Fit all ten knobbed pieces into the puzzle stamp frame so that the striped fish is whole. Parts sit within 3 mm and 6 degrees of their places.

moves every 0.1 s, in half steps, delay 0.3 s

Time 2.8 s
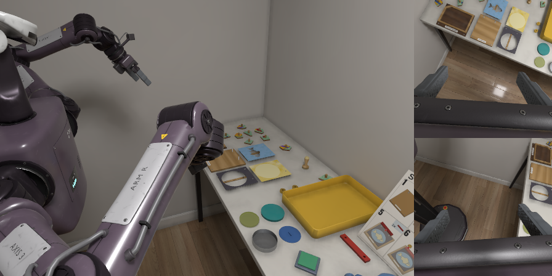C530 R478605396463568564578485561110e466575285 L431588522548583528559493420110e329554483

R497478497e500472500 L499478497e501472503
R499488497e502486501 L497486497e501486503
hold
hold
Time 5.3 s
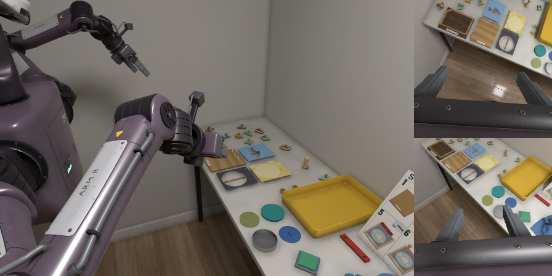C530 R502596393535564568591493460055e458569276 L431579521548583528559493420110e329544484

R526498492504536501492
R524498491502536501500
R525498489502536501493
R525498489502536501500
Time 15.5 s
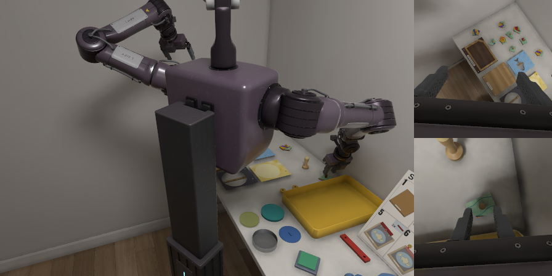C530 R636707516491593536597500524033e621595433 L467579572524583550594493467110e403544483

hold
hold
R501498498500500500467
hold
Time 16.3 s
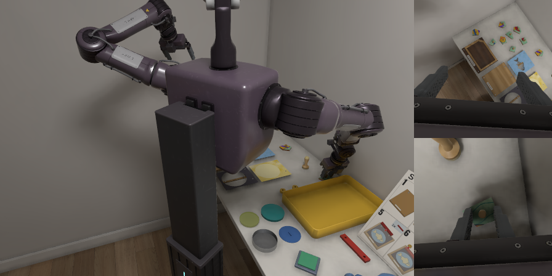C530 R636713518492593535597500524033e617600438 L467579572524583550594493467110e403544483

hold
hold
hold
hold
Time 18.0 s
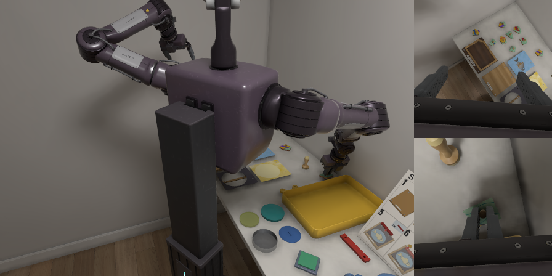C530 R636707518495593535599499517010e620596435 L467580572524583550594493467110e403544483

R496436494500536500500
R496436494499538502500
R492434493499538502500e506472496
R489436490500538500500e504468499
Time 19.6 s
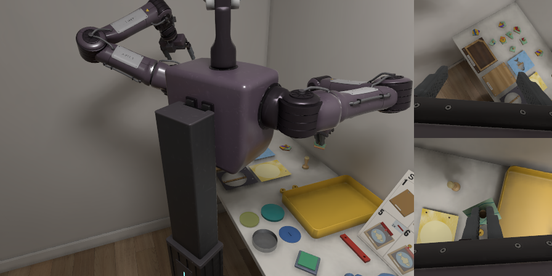C530 R615661508531593519553500415010e624573432 L467579572524583550594493467110e403544483

R469500440500538500500e483460520
R478500432500538500500e486462512
R487498429499538502500e489460503
R496500429499538502500e490460497
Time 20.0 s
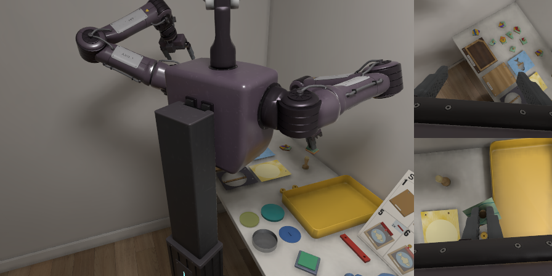C530 R605661497535593510526500403010e620564438 L467580572524583550594493467110e403544483

R504500430499538502500e492462491
R510502430500538500500e501474484
R512508430500538500500e509496478
R511518432500538500500
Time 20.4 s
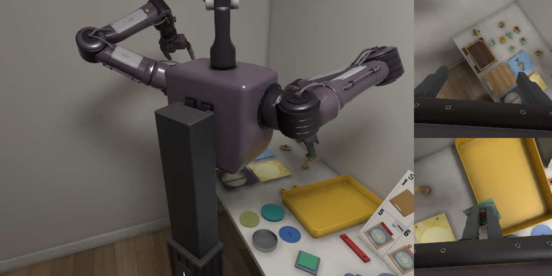C530 R602661484536593501501501400010e619557438 L467579572524583550594493467110e403544483

R510528438500538500500
R507538446500538500500
R506548456497538501500
R503554465500538500500
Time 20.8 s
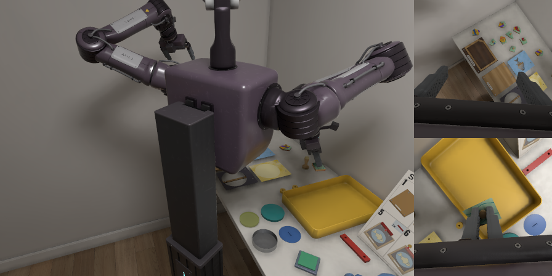C530 R605664468534594489468501405010e621557431 L467579572524583550594493466110e403544483

R500556475500536500500
R500556481500532500500
R500550487500528500500
R498538493502522501500
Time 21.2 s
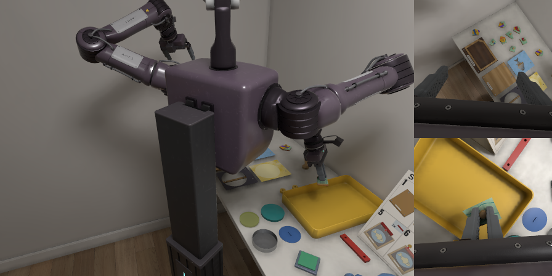C530 R605675459529593479442500419010e624566431 L467579572524583550594493467110e403544483

R499520496502512501500
hold
hold
R499498497500500500500
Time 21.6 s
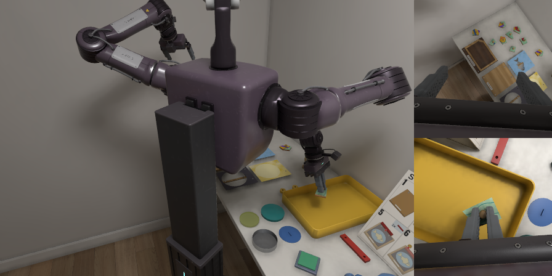C530 R605685457525593474428500431010e624572433 L467579572524583550594493467110e403544483

Re495496509
hold
hold
hold
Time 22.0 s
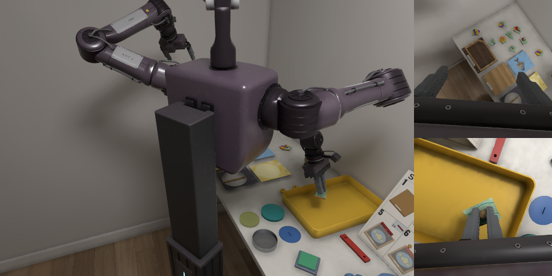C530 R605685457524594474427500432010e624572432 L467579572524583550594493467110e403544483

B503504506
B508510516
B514517527
B520523538
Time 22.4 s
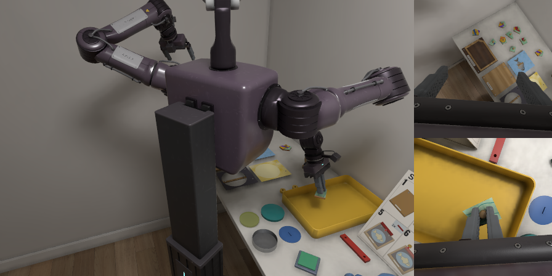C530 R605685457524593474427500432010e623572433 L467579572524583550594493467110e403544483

B525529548
R496498505 B529535556
B532540563
B535544569
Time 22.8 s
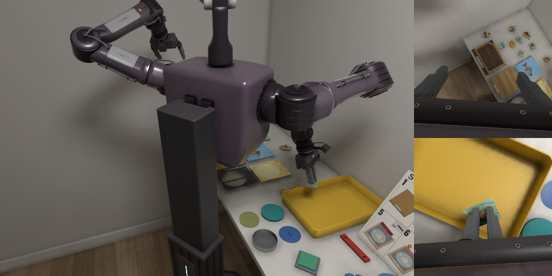C530 R601685477526594477434500425010e621572451 L453579578519583553597493476110e398544484

B536546574
B537548576
B538549577
B538548576
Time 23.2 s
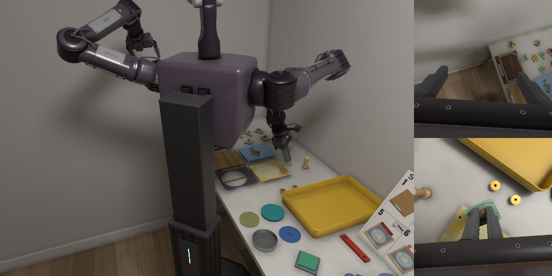C530 R584685520530594482450500413010e610572495 L419579589508583555600493496110e385544485

B536546574
B534544569
B532540564
B528535557
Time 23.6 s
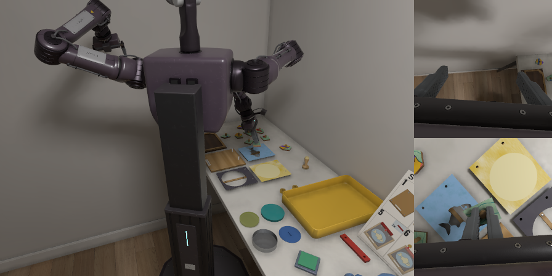C530 R553685563534594490472500404010e585572546 L376580592495583556598493519110e368545482

B524530549
B520524539
B515517528
B509511518
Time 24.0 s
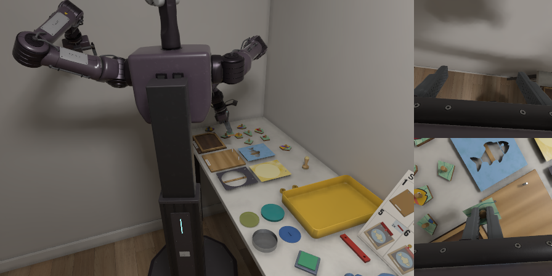C530 R522685592535593496491500400010e555572582 L342580586485583554592492537110e356545477

B504504507
hold
hold
hold
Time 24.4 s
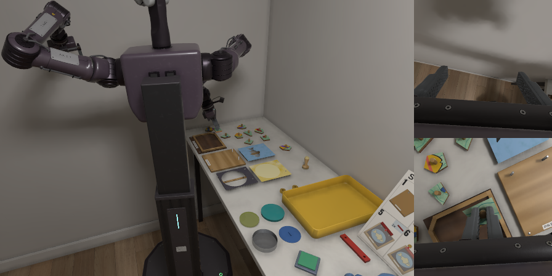C530 R508685602536593499498500400010e538572598 L329580582481583552589493544110e350545473

hold
hold
R499532502
R503566503
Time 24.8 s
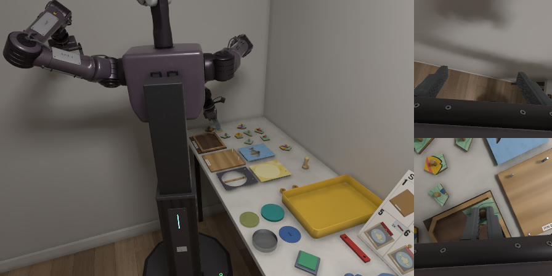C530 R509685601535594499498500400010e538572598 L331579582481583553589493544110e350544474

R505578504500502500500e486566504 L508496496
R504574506500502500500e487568500
R504562501e485552500
R500546500e490542497
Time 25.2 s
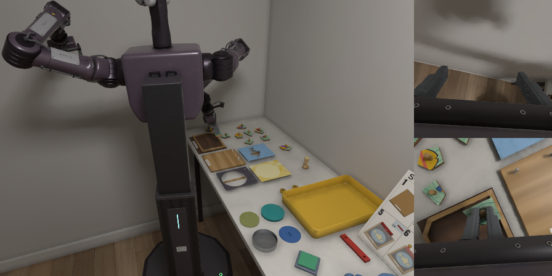C530 R508695602536593499498500400010e536577599 L330580582481583552589493544110e349544474

R501524498e499528496
hold
hold
hold
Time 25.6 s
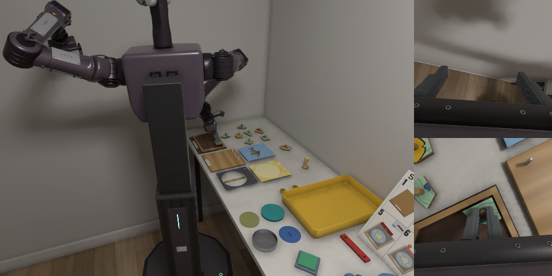C530 R509707603536593498497499400010e534589598 L330579582481583552589493544110e350544474

hold
hold
R503502499
R505504497
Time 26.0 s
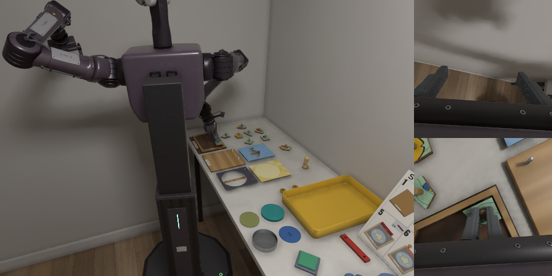C530 R509708603536593498497499400010e535590598 L330579582481583552589493544110e350544474

R505510497
R503514499e501518496
R503514497e506522494
R506512496e509520492
R506506496
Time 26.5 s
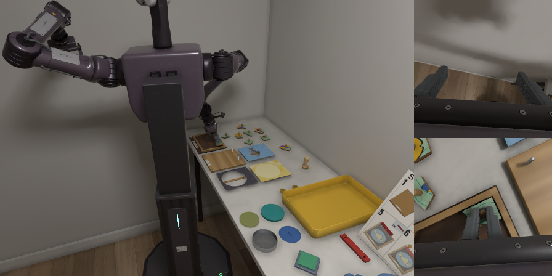C530 R509709603536593498497499400010e535591598 L330579582481583552589493544110e350544474

hold
hold
hold
hold
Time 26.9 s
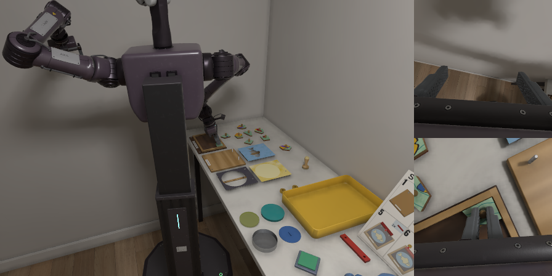C530 R510711603536593499497500400010e536594597 L330579582481583552589493544110e350544474

R503500499500500500512
hold
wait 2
R501496498
R496476499
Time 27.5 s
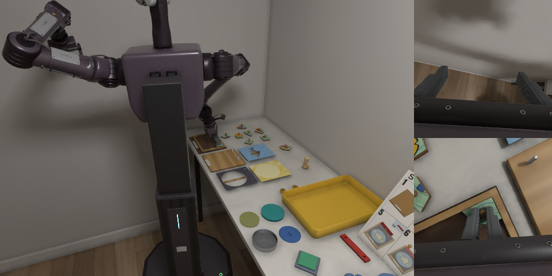C530 R510711603536593499497500400017e536594597 L330579582481583552589493544110e349544474

R497454501
R515442513
R535440528500498500503
R559454544500496500500
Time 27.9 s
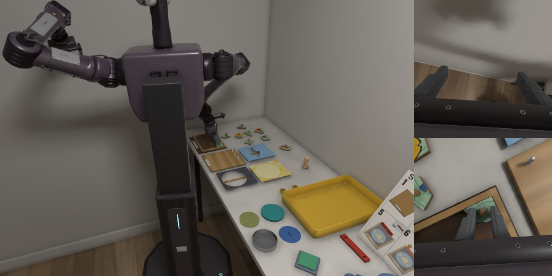C530 R509706603536593499497499400022e538591597 L330579582481583552589493544110e349544474

R576472556500494500505e545462483
R583486562500494500500
R582494564500496500508
R582496564502496501500e537504476
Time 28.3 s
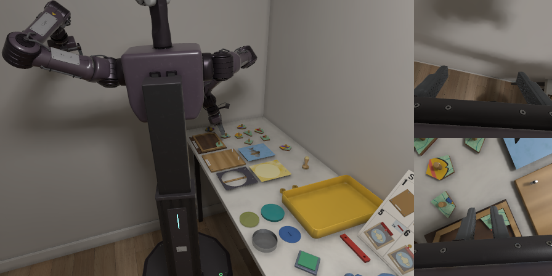C530 R518697610536593499499500400022e545585595 L330579582481583553589493544110e349544474

R581496562502494501500e535506478
R577498554e528512480
R566496549500496500500e517514487
R554498541500496500500
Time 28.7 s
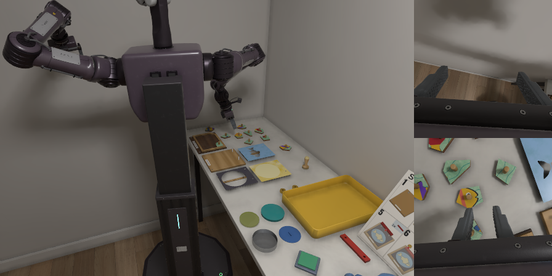C530 R537695625536593501503500400030e554581590 L330579582481583552589493544110e350544474

R541498530502496501503
R522496516
hold
R501498498
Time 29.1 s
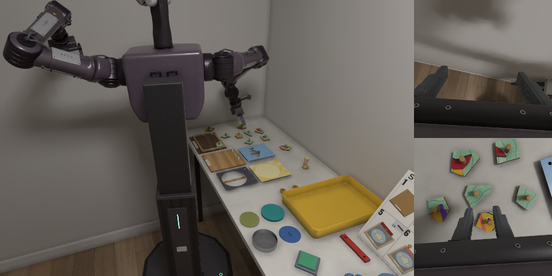C530 R550695635535594502506500400030e558583587 L331579582481583553589493544110e350545474

hold
hold
hold
R510532503e491528503
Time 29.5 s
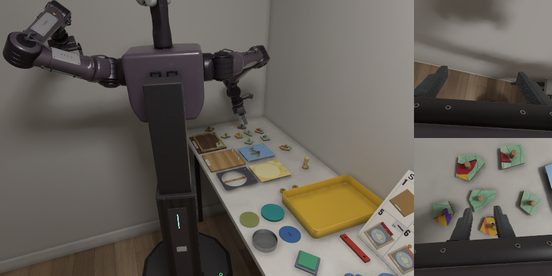C530 R552695637535594503507500400033e558583586 L330579582481583552589493544110e350545474

R521562507e484548505
R523568505
R522558505500500500500
R516544501
R511530497
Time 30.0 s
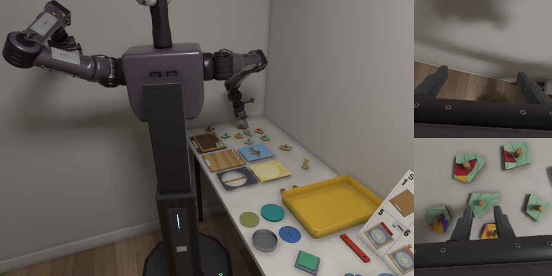C530 R555705638535594502507500400033e556591587 L330579582481583552589493544110e349545474

R505514497
hold
hold
R503498499500500500467
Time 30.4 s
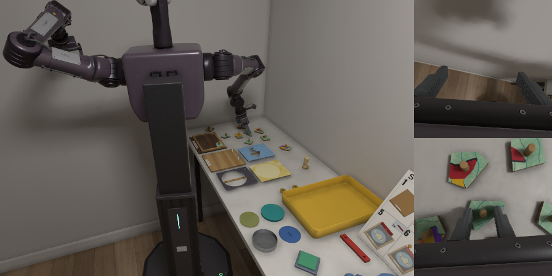C530 R558713638535594502507500400033e553595588 L330579582481583552589493544110e350545474

hold
R501498498
hold
hold
hold
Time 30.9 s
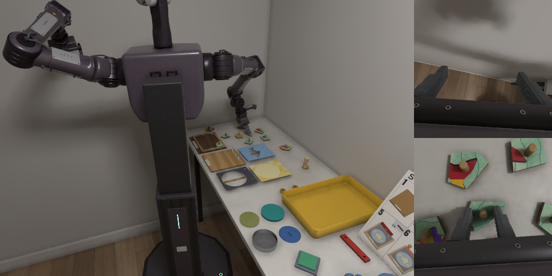C530 R558713638535594502507500400025e553595588 L330579582481583552589493544110e349544474

hold
hold
R500484500500490500500
R498468499500480500500
R494464498500472500500
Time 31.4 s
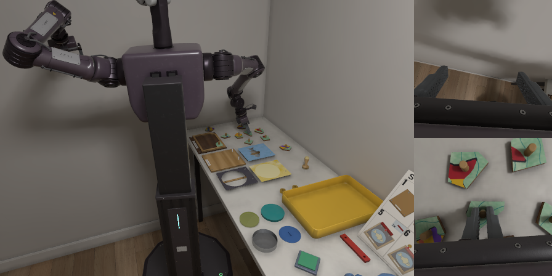C530 R558713638535594502507500400010e553595588 L330579582481583552589493544110e349545474

R492468498500466500500
R488472498500464500500e530486478
R486474498500464500500e528486480
R484476497500464500500
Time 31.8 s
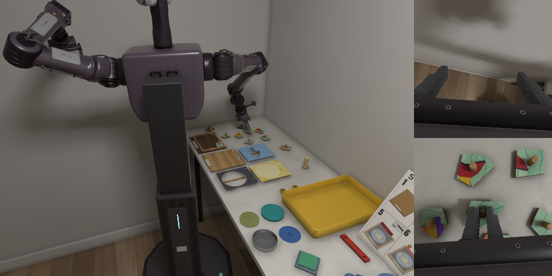C530 R557706639534593509527500404010e559589585 L330579582481583552589493544110e350545474

R480476498500464500500
R476480496500464500500e521490481
R475482494500462500500e522498478
R473486493502462501500e519494481
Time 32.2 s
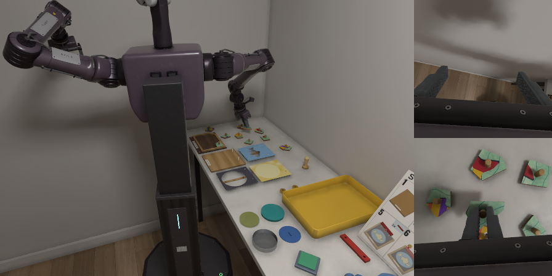C530 R554701639531593517549499413010e563586582 L331579582481583552589493544110e349545474

R470488495501464503500
R470490495499464502500
R468494494500464500500
R468494494500464500500e511508485
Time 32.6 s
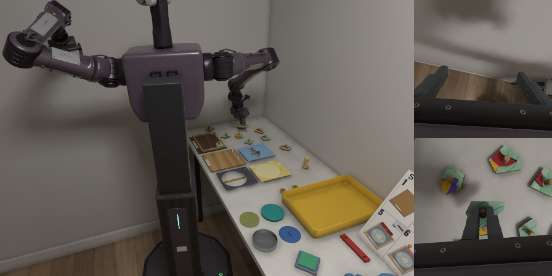C530 R547697638524593527575500433010e569584576 L330579582481583552589493544110e349544474

R469496492500464500500e513504485
R471496491500464500500e509496490
R467496491502462501500
R467500491500462500500
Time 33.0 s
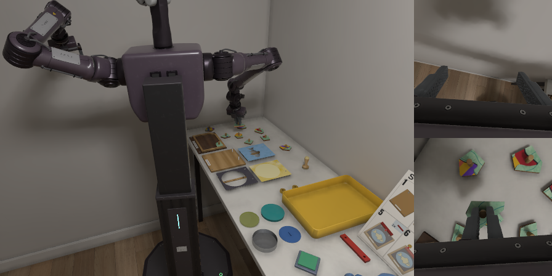C530 R540697637516594532590499457010e571584573 L330579582481583552589493544110e349544474

R469500492500464500500
R468498494499464502500e506512489
R469498492499464502500e506512489
R468500490500464500500e503500499
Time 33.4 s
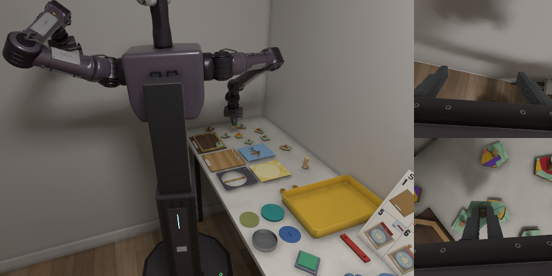C530 R533696635506593535599499484010e572583572 L330579582481583552589493544110e349544474

R468498490502462501500
R468498490502462501500
R470498490500464500500
R468500490500464500500
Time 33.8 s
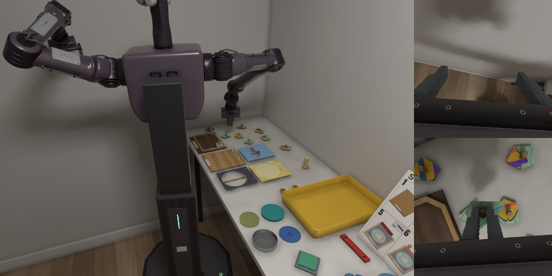C530 R525696634496593535599500513010e573584571 L331579582481583552589493544110e349545474

R468500490500464500500e497510501
R468500490500464500500
R470502490500464500500
R470502490499462502500
